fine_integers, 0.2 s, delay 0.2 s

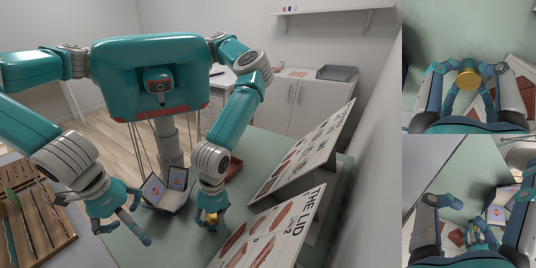R 512 -154 124, -11 17 -98, -51 84 20, 29, tips 0 -21 111, 96 0 109, 0 21 111, -96 0 109. L 527 58 34, 1 0 -100, -17 98 0, 35, tips 0 23 123, 24 0 123, 0 -26 124, -24 0 124. Base. Camera 829 -44 508, -82 23 -52, 30 95 -5
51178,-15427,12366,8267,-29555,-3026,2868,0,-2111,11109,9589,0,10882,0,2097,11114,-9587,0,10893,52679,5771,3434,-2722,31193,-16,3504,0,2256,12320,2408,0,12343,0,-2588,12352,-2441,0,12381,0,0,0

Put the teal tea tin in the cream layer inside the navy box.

51196,-15426,12358,8269,-29558,-3027,2815,0,-2105,11109,9647,0,10889,0,2059,11106,-9608,0,10886,52677,5741,4483,-2724,31197,-12,1818,0,1231,11899,1090,0,11793,0,-1165,11728,-1028,0,11732,-11,2,2
